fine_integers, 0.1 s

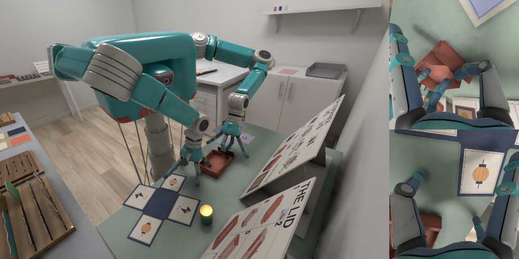R 353 -66 17, -4 -20 -98, -98 19 0, 113, tips 0 -64 123, 96 0 109, 0 63 123, -94 0 110. L 372 123 28, 11 -42 -90, -21 87 -44, 13, tips 0 9 106, 94 0 111, 0 -17 111, -93 0 111. Base. Camera 760 -350 508, -67 53 -52, 65 76 -5
35284,-6593,1654,18962,-22929,1998,11348,0,-6379,12322,9571,0,10907,0,6309,12316,-9441,0,10984,37171,12268,2755,-3542,29862,-6854,1282,0,889,10616,9351,0,11096,0,-1733,11068,-9297,0,11142,0,0,0

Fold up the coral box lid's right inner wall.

35099,-6765,792,18656,-22441,2535,11409,0,-6348,12309,9666,0,10851,0,6337,12301,-8589,0,11635,37543,11280,2446,-3495,29563,-7671,1797,0,1445,11019,9634,0,10828,0,-1758,11083,-9625,0,10825,1,2,-5
